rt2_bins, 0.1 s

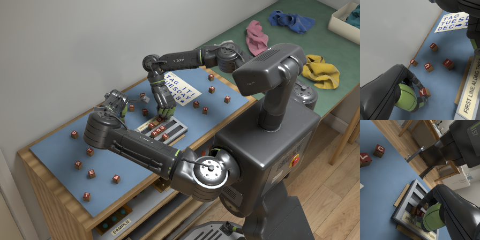R 480 -44 52, 0 24 -97, -100 0 0, 7, tips 15 30 124, 16 60 126, 7 45 63, -10 43 56, -22 41 51. L 598 73 40, 1 0 -100, -83 56 -1, 7, tips 15 -30 124, 16 -59 125, 6 -43 71, -9 -40 63, -21 -39 57. Base. Camera -298 727 1203, 46 -51 -73, -70 -71 6

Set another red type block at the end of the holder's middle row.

0 128 128 128 128 128 128 255 128 122 130 127 134 130 128 128 128 128 128 128 128 128 128 128 128 132 128 128 128 255 128 128 128 128 128 128 128 128 128 128 128 127 128 128 128 128 128 128
